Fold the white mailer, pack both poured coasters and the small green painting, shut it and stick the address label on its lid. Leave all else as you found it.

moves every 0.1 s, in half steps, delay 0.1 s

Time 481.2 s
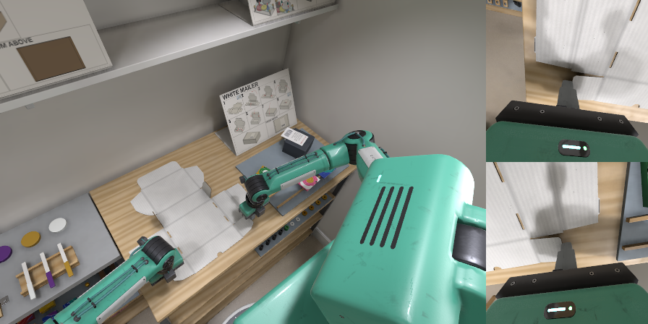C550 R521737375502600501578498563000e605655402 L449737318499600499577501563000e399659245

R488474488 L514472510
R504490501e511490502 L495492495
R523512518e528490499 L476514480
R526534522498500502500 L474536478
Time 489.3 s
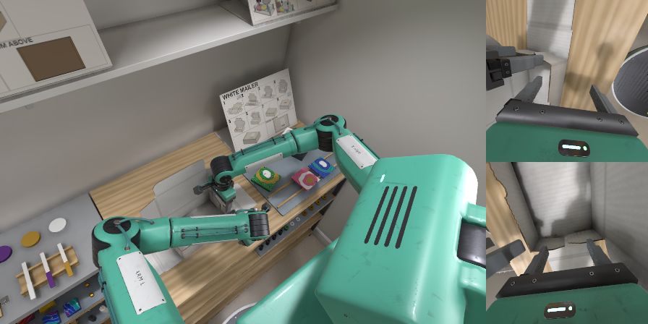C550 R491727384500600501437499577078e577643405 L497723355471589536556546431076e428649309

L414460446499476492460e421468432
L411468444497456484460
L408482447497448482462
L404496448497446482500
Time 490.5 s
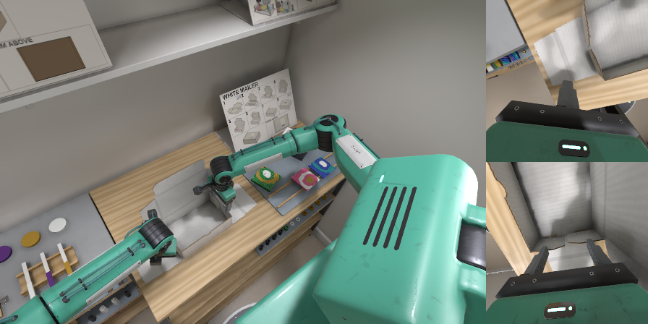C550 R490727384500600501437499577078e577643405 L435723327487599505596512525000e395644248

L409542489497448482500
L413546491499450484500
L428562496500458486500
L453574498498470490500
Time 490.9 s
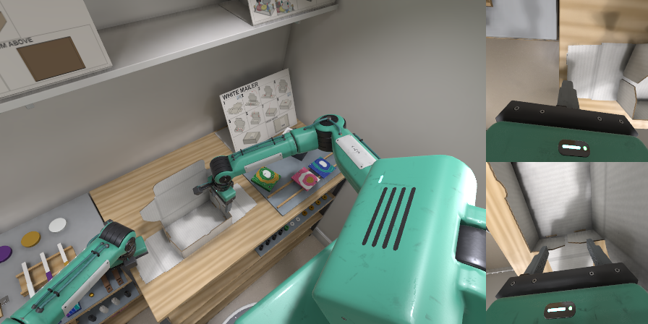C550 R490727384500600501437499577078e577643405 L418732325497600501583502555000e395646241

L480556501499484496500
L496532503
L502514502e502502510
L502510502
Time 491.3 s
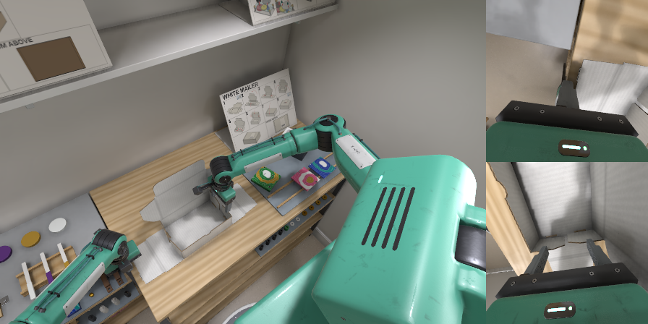C550 R490727384500600501437499577078e577643405 L413743325500600500577500564000e396651242

hold
L502508500
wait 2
L509508505
L515506507
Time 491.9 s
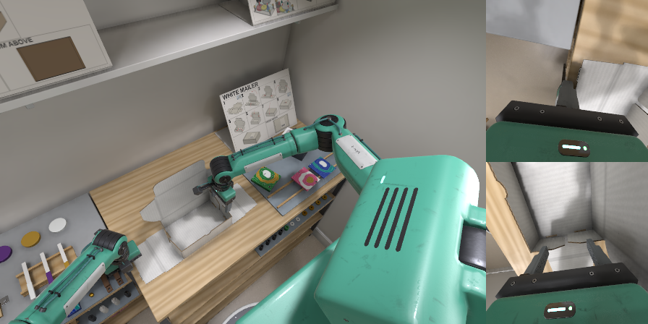C550 R490727384500600501437499577078e576643405 L413743325500600500577500564000e396650242

L520506513
L523506514
L518500511
L515492507
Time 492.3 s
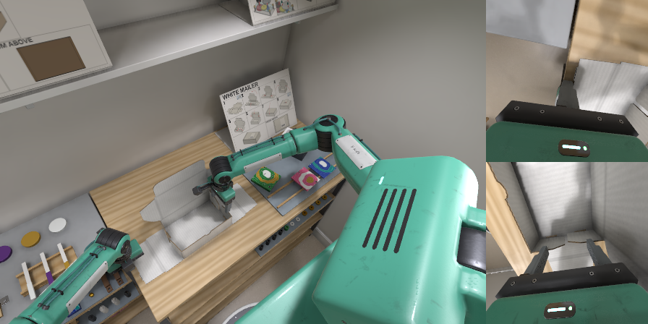C550 R490727384500600501437499577078e576643405 L415743326500600500577500564000e396651244

L511480506
L514468510
L518460513
L523458516
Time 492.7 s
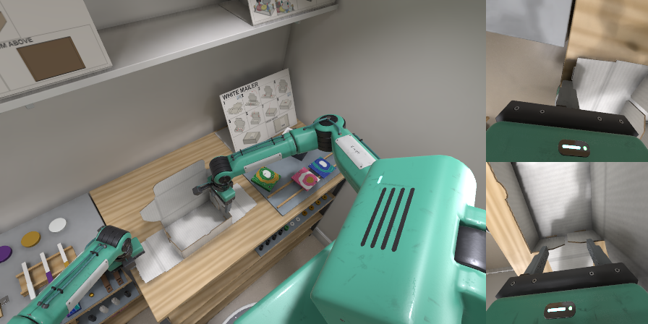C550 R490727384500600501437499577078e577643405 L416740327499600499577501564000e396650244

L530460523
L530466523
L500492498
L466522469e496496464
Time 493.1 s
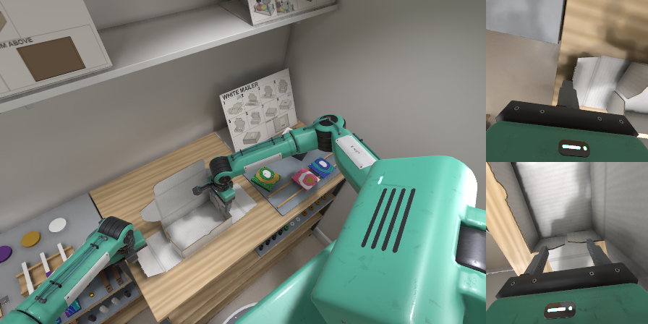C550 R490727384500600501437499577078e576643405 L419731330499600499577501564000e395647244

L464550468e499506472
L483560485502500498500e505520495
L509542507505500493500e507522505
L526514524510500488500e505514503
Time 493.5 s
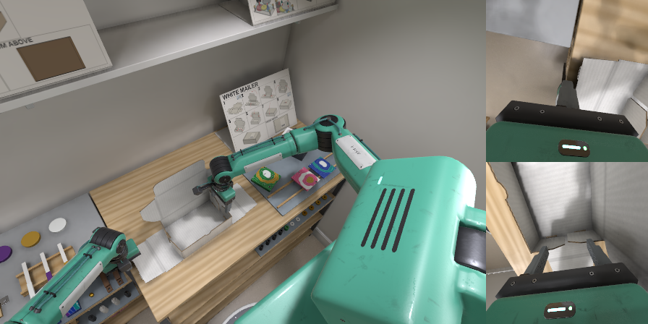C550 R490727384500600501437499577078e577644405 L414742325502600500577498563000e396650241

L526488522517500481500e502504486
L521472515522500476500e498496464
L528466520527500471500e499498462
L535472526527500469500
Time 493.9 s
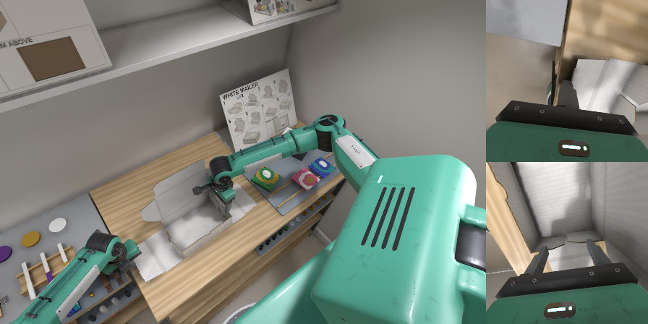C550 R490727384500600501437499577078e577643405 L417739328516598514575478562000e396650235

L542494531525502469500
L544516533522502474500
L537524528511500484500
L530520521
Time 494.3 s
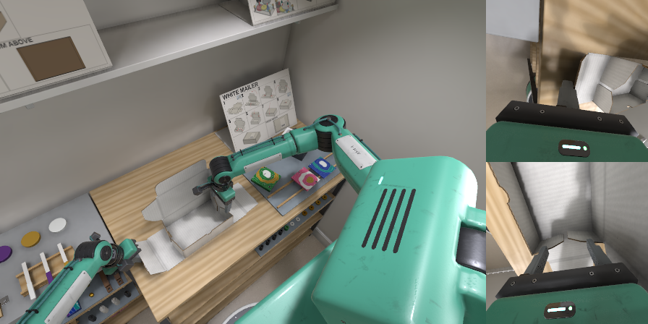C550 R490727384500600501437499577079e577643405 L424738334535589530568454557000e397654233

L528514520
L519500515500502500513
L507478507
L504468501500500502532
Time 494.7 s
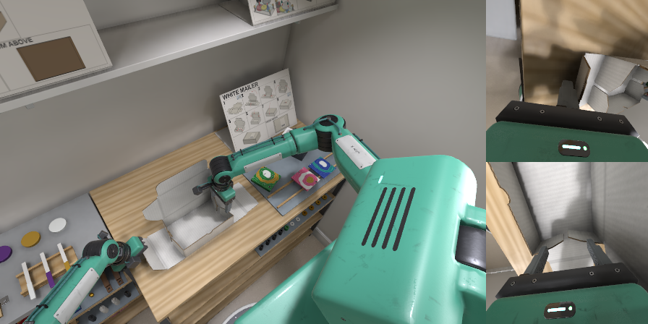C550 R490727384500600500437500577079e577643405 L428739337537588530568452556007e398655235

L509468503
L514470510500500500519
L516470511498500500500
L521474517496500503516
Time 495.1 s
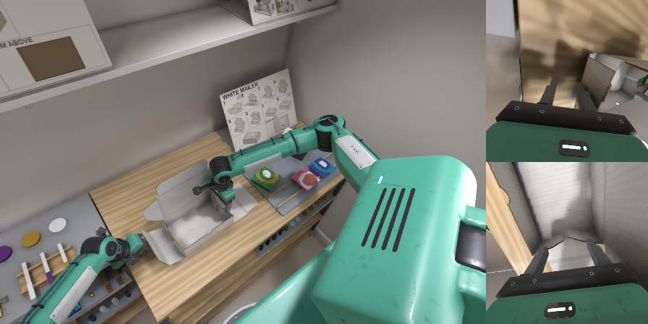C550 R490727384500600501437500577079e576643405 L429732337536588530568453556049e397653235

L523478518497500505500e497490527
L528480522497500505500
L535478528496500503500
L545480535496500503487
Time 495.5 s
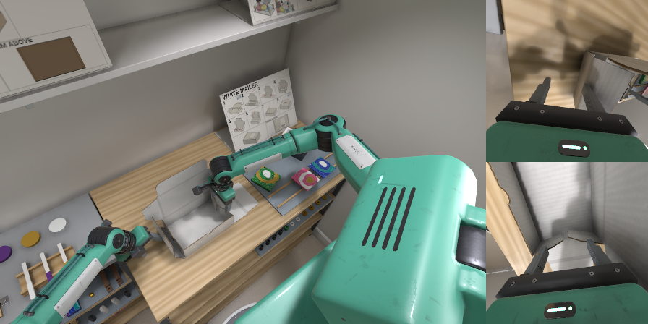C550 R490727384500600501437499577079e576643405 L434727342534590528569456557065e396652241

L552486542
L554496545500500502494
L543506537501498508500
L533518527501496516493
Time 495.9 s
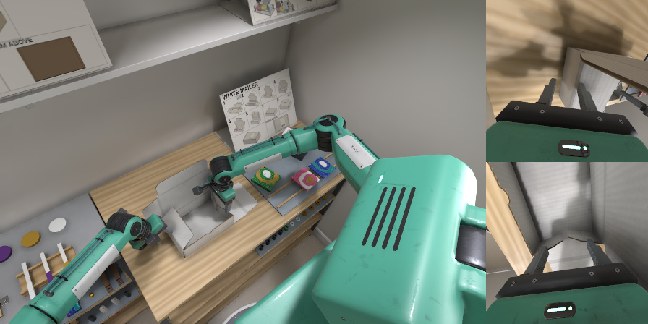C550 R490727384500600501437499577079e576643405 L444725350531591527570458558045e398654251

L517530513500494524500e509504539
L500536502500494533497
L493538497503492542500
L489536496507490550500
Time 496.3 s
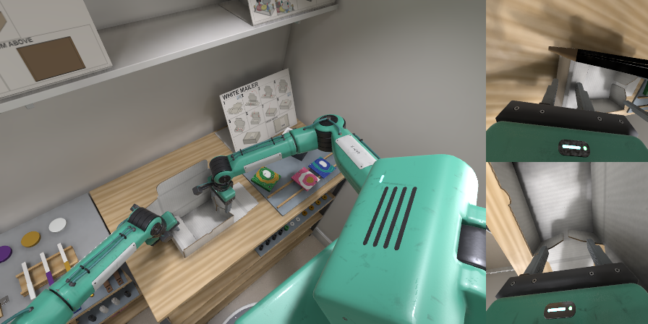C550 R490727384500600500437500577079e576643405 L447731353511595529574472561035e400655258

R506520499500500500500 L487530498513492553500
L487526498519494553504
L487522498523494551500
L485516496524496545460e517534507
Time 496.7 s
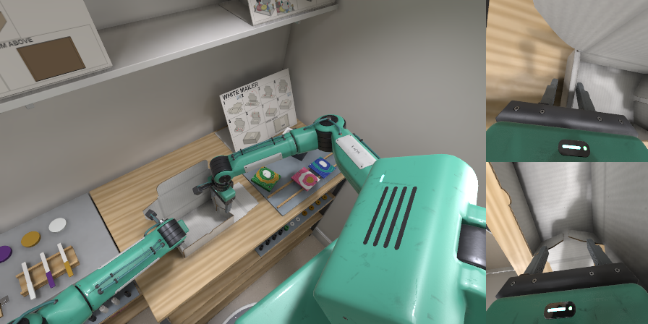C550 R490727384500600500437500577079e576644405 L446736353475587541577493563041e404662262

L485512493515498528500
L482506489504498511500
hold
R506522501
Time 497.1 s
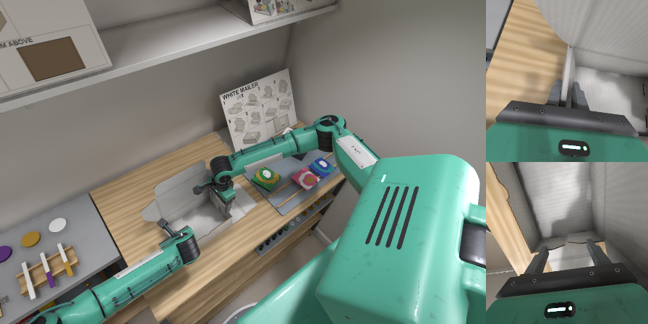C550 R490727384499600500437500577078e576644405 L445736353462577551578497563022e405664262

hold
hold
hold
hold
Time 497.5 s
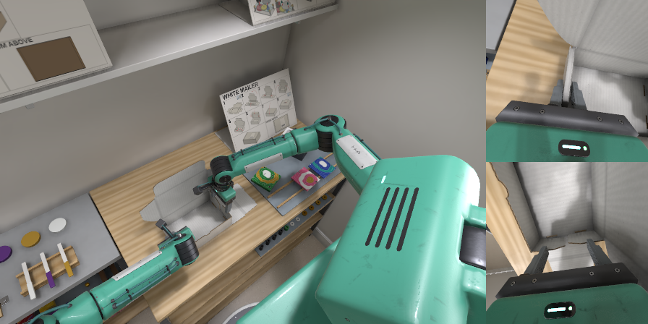C550 R490727384499600500437500577079e577644405 L444736353462577551578497563016e405664261

hold
hold
hold
hold
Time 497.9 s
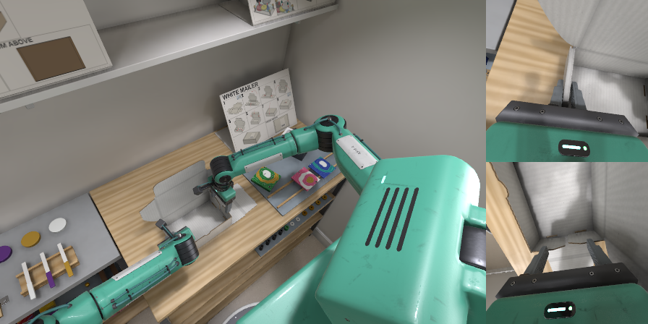C550 R490727384499600500437500577079e576644405 L444736353462577551578497563015e405664261

hold
hold
hold
hold
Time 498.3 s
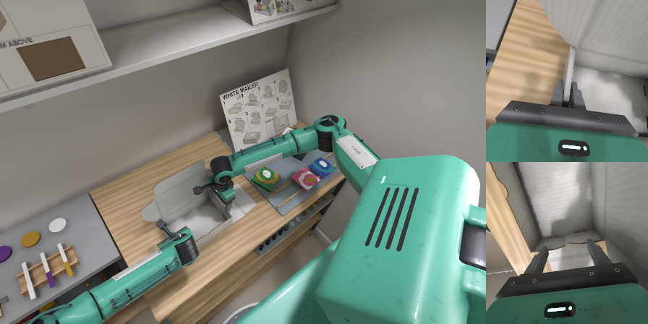C550 R490727384499600500437500577079e576644405 L444736353462577551578497563014e405664261

hold
hold
hold
hold
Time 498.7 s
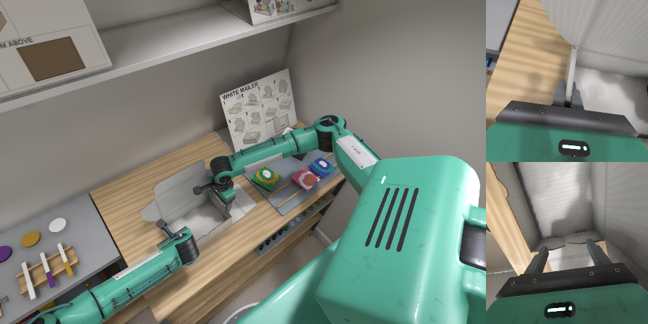C550 R490727384499600500437500577079e576644405 L444736352460577549577499564009e405664262

L496502499
L496496499
hold
L496496499
hold
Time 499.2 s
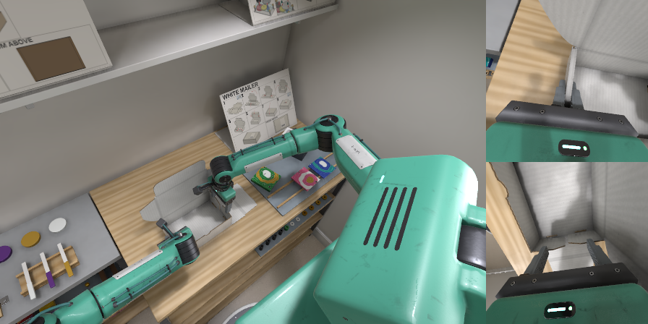C550 R490727384499600500437500577079e577644405 L444735352460577549577500564009e405664262

hold
L498516498500500498506
L498532500
L500536500498500498506
L500536500
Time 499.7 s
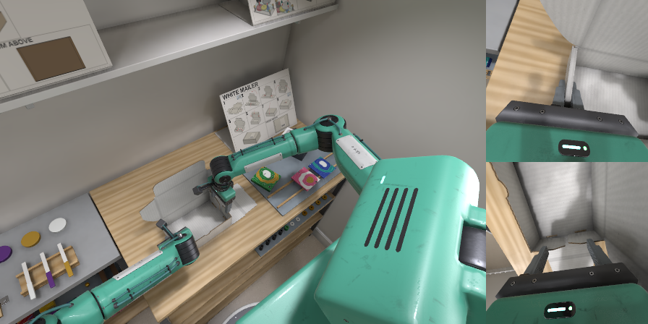C550 R490727384500600500437500577079e576644405 L444738352460577549577500563010e406665262

L498530500e505510503
Le504510501
L496526501505500503500
hold
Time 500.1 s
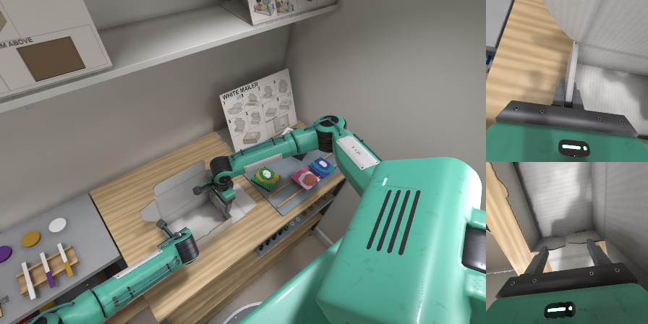C550 R490727384500600500437500577078e576644405 L444739352461579547577500564010e406665263

hold
L496532503505500503508
L496538503
L496538503
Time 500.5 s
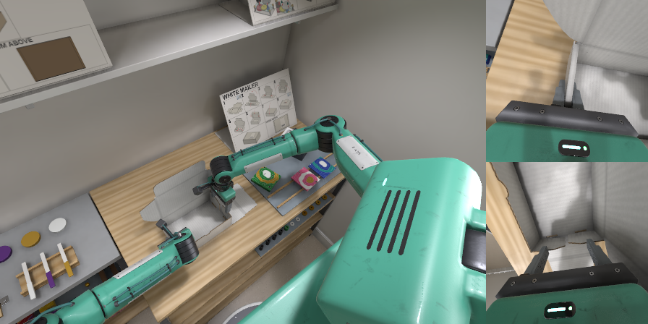C550 R490727384500600500437500577078e576644405 L444739352461579547577500564010e406665263

hold
hold
hold
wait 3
R497514494 L494526503507500507490
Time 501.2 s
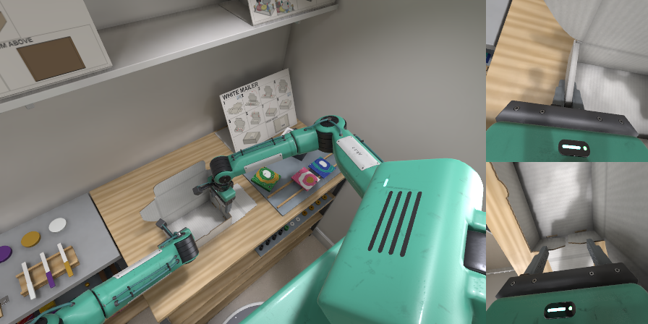C550 R490727384500600500437500577078e576644405 L444739352462580546577500564010e406665263

R490504488 L494518503
R487484484
R489464486
R499452496
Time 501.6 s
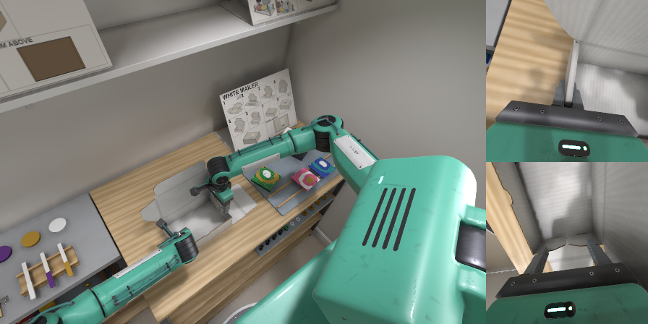C550 R488723381500600500437500577079e574643405 L444739352463580546578500563009e406665262

R514454508500500500460
R526466520500500500460
R533484529500500500460e534482508
R536498532500500500460e538486508
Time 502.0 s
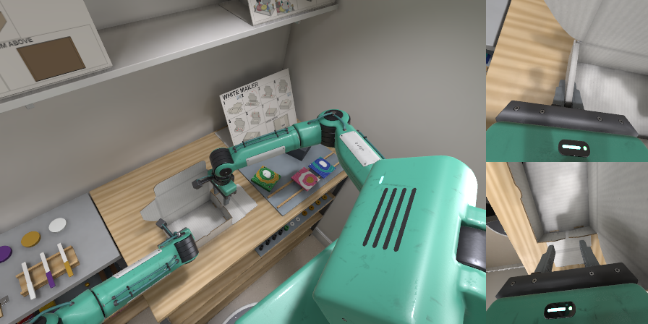C550 R493716385500600500437500577032e580638407 L444739352463580546578500563009e406665262

R536506534500502500469
R536512534500516500500
R534514535498534500500
R534514533498546500500
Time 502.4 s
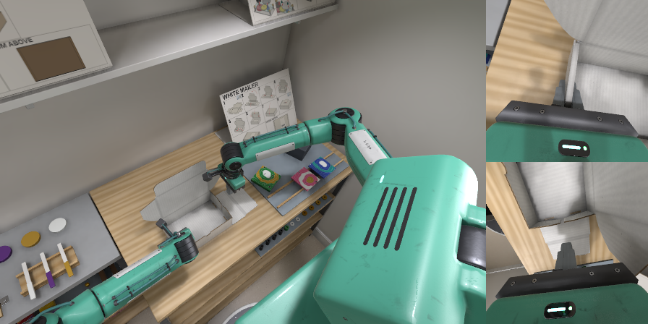C550 R500718391500600500444500583000e587637408 L444739352463580546578500563009e406665262

R536514534500554500500
R536514534500558500500
R534514533500558500500e532506499
R534514533500556500500e530502499
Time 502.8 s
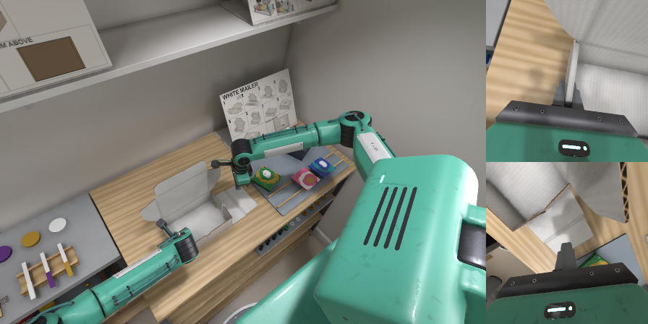C550 R507721399500600500482500598000e596640407 L444739352463580546578500563009e406665262

R534514533500556500500
R534518533500556500500
R532522531500556500500
R529530526500556500500
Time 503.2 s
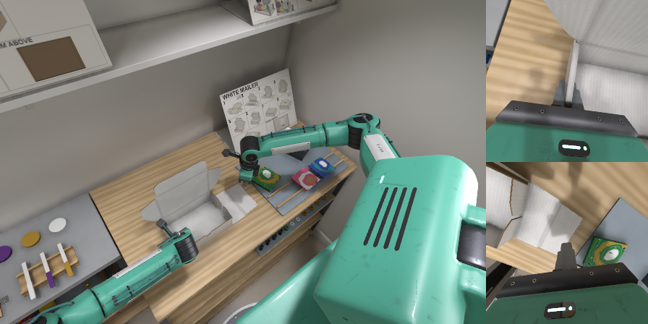C550 R516725407500600500530500595000e604642406 L444739352463580546578500563009e406665262

R524536522500558500500
R517542517500558500500e507518495
R512546510500554500500
R507548505502542500500
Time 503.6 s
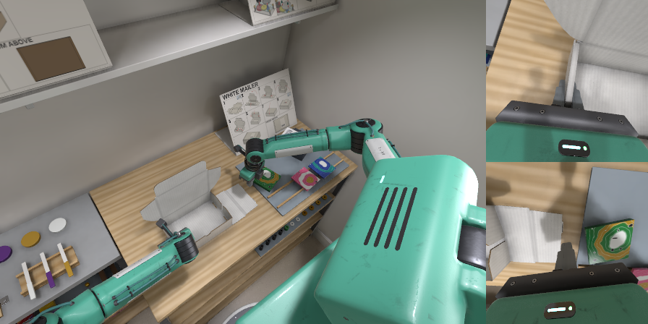C550 R520734411500600499568500574000e607646405 L444739352463580546578500563009e406665262

R505548503502528500500
R501536504500514502500
R502524502
R502514500
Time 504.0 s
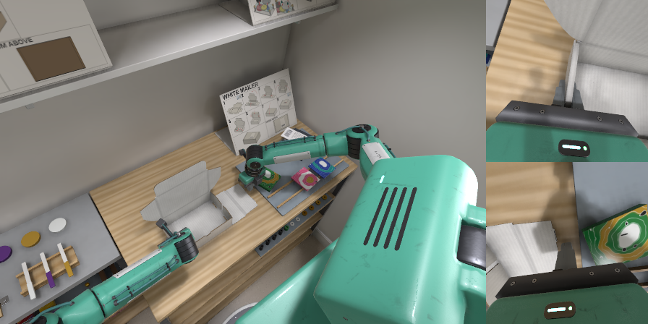C550 R521742411500600500577500564000e606651404 L444739352463580546578500563009e406665262

R500510500500500500500
hold
R500502500
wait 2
R492502491
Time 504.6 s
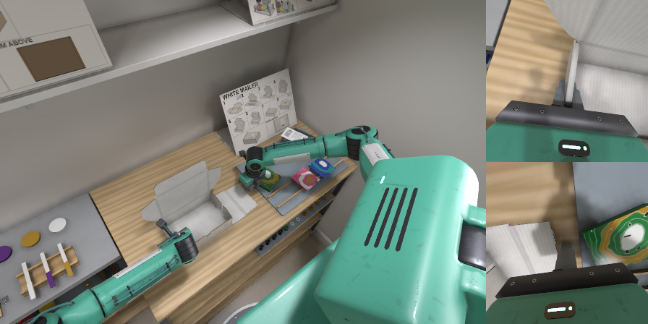C550 R521743411500600500577500564000e606651403 L444739352463580546578500563009e406665262

R485504484
R482504481
R483502483
R488496488
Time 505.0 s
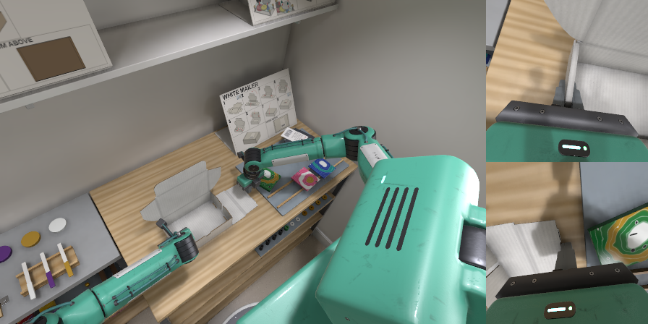C550 R519743409501600500577499564000e604652403 L444739352463580546578500563009e406665262

R492488491
R490478490
R488470488e495484505
R483464485
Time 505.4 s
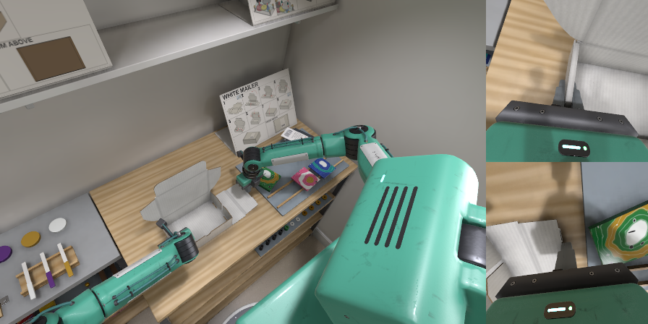C550 R518739408501600501577499564000e604650404 L444739352463580546578500563009e406665262

R481460481
R473460474
R476468476
R506494501
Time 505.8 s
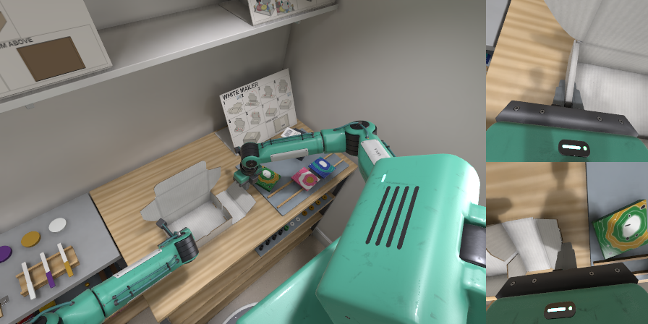C550 R514731406500600501577499563000e602647405 L444739352463580546578500563009e406665262

R540524532
R542550533
R521562517e503520493 L494516501
R490544491495500505500
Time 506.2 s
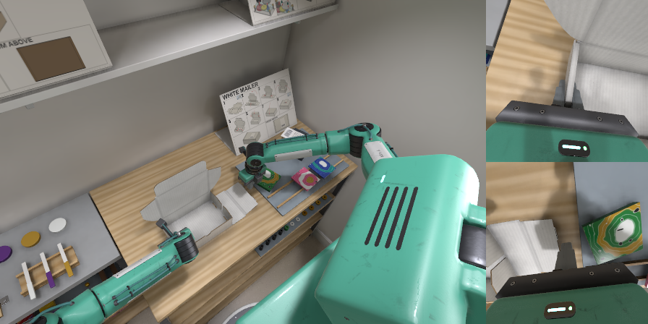C550 R521740411500600500577500564000e606650404 L444739352463580546578500563009e406665262

R472514478490500512500
R476488478483500519500
R483472483478500526500
R478468477475500531500
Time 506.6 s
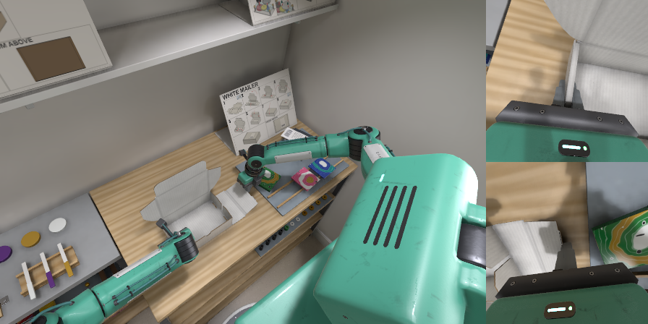C550 R517739408487598488576518562000e610651403 L444739352463580546578500563009e406665262

R471474473475498533500
R464496466477498530500
R461518464478498524500
R466524469486500515500e485526494
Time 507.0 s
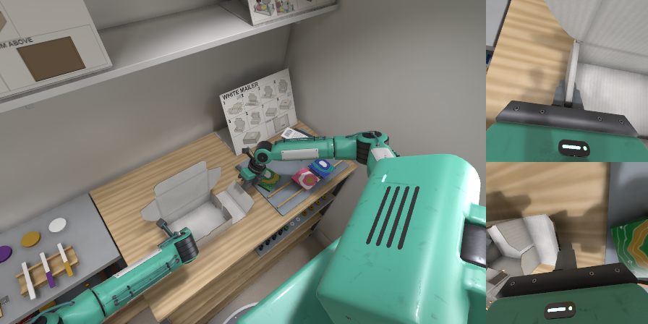C550 R511737403466590472569544557000e614656400 L444739352462580546577500563009e406665262

R473526472
R477522473
R479520475500498498513
R482508477
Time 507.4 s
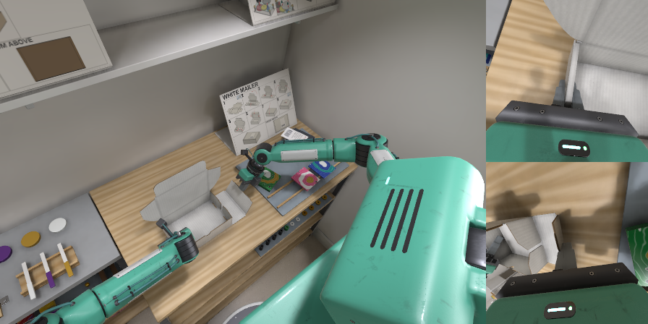C550 R508736401463588471568547556002e614656400 L444739352462580546577500563009e406665263

R481496475498498498530
R482484479
R490472488500498500518
R490470488502500498500
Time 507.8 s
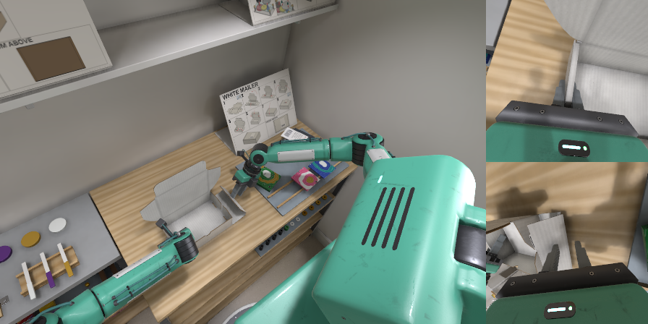C550 R505733398464588470568547556050e612655401 L444739352463580546578500563009e406665262

R485472484504500497516
R478476479504500497500
R474478476503500495500
R466480469
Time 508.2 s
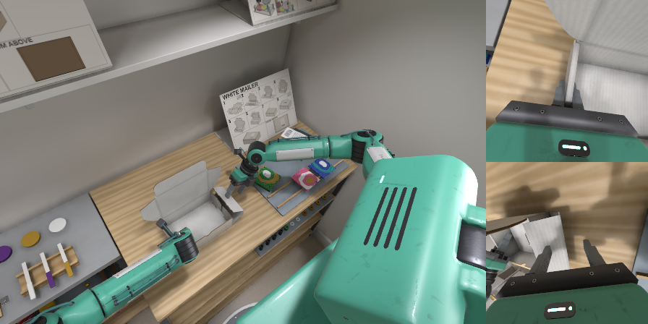C550 R501728394466590472569544557065e609654402 L444739352462580546578500563009e406665262

R457482463501498496487e455494508
R450488456502498498500e444498506
R446496455504500499491e445506501
R457510463508504499500e453512498
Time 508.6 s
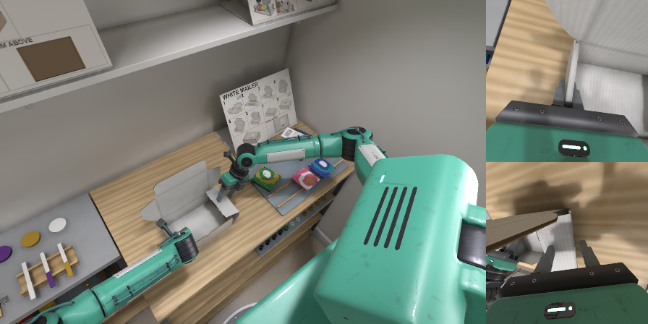C550 R490725385468591474570542558047e598653403 L444739352463580546578500563009e406665262

R472520478516504497491e463508498
R489526494524506496500e471502499
R500530502532508495497
R505532507542508497500
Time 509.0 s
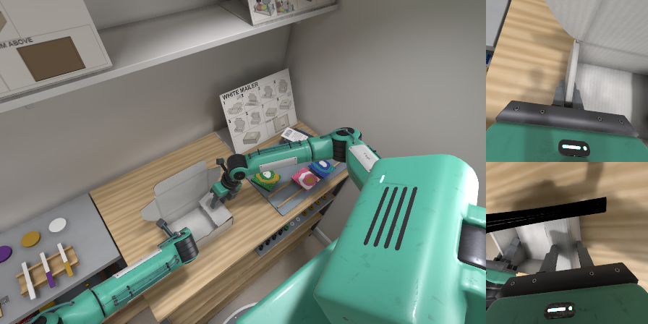C550 R487730383470595491574529561036e592654403 L444739352463580546578500563009e406665263

R504532510549508500500
R504528511554508505500
R502524512557506511503
R502518510553504515500e489536486
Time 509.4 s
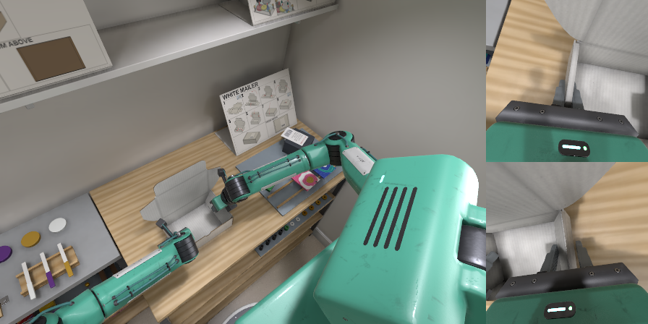C550 R487736385467590529577507564038e588659401 L444739352463580546578500563009e406665262

R504512511546502519462e498532486
R506500511528500511500
R510490510
R507490507
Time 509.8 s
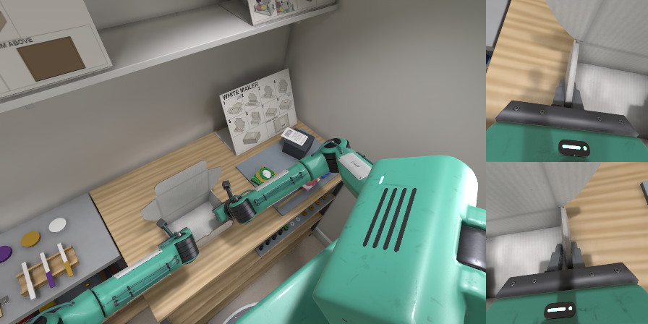C550 R488737386460578548577500564011e588663399 L444739352462580547578499563009e406665262

hold
hold
hold
R500514502500498502506
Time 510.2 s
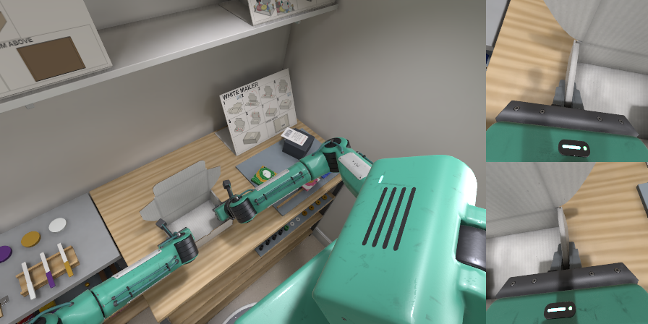C550 R488736386461578549577499563009e588663399 L444739352463580547578499563009e406665262

R500528500
R500530498
R502534498
R500534498
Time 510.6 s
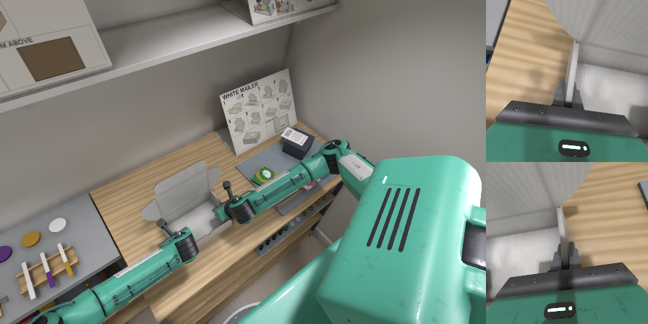C550 R488739387461579548578500563010e588665399 L444739352463580546577500563009e406665263

hold
hold
R500532500505498503508
R498536500
